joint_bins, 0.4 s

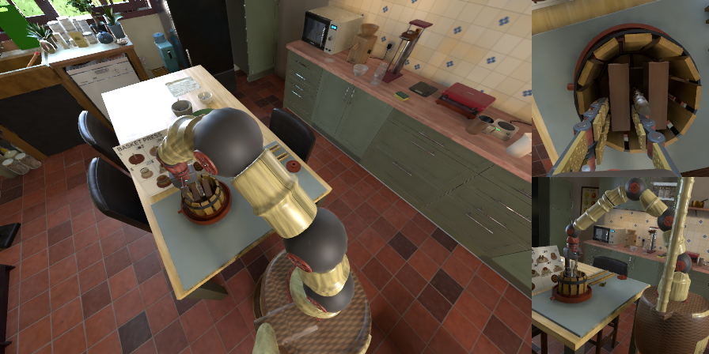R joints -34 23 21 89 0 47 29, 541 339 165, 0 0 -100, 8 -100 0, 34. Torso joints 356. Base. Camera 46 173 911, 53 -19 -82, -33 -94 0

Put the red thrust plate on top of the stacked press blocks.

128 124 125 128 128 134 128 66 128 128 128 128
